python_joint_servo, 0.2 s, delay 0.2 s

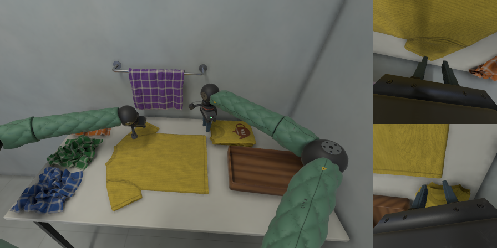R joints 100 42 -98 88 -83 90 -62, 878 -241 91, 0 0 -100, 95 30 0, 38. L joints 96 40 -97 105 58 -72 72, 887 129 67, 60 0 -80, -1 100 0, 36. Torso joints 465. Base. Camera 106 -163 745, 77 3 -64, 5 -100 2
right.servo_j([1.752, 0.725, -1.703, 1.537, -1.444, 1.563, -1.075])
right.gripper.move(0.038)
left.servo_j([1.671, 0.701, -1.686, 1.837, 1.012, -1.256, 1.260])
left.gripper.move(0.036)
torso.move(0.465)
base.move(0.000, 0.000, 0.000)

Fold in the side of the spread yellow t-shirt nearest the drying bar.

right.servo_j([1.719, 0.715, -1.719, 1.532, -1.464, 1.520, -0.828])
right.gripper.move(0.034)
left.servo_j([1.637, 0.645, -1.696, 1.716, 0.948, -1.175, 1.234])
torso.move(0.462)
